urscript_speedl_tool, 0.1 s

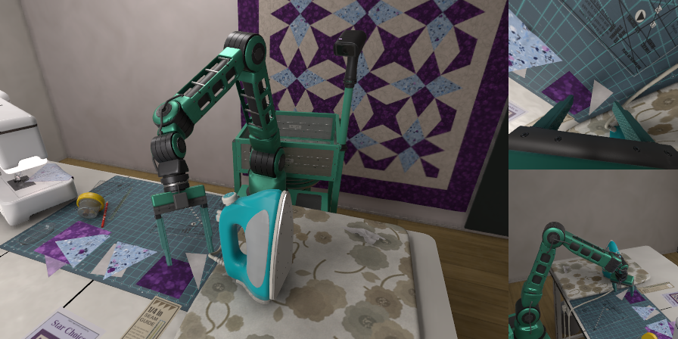R -167 541 605, 18 89 -41, 92 -1 39, 94. Camera 575, 0 45 89, 100 1 0

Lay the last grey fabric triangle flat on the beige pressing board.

speedl(in_tool([-0.004, 0.038, -0.008, 0.43, 0.00, 0.95]), a=5)
rq_move(147)
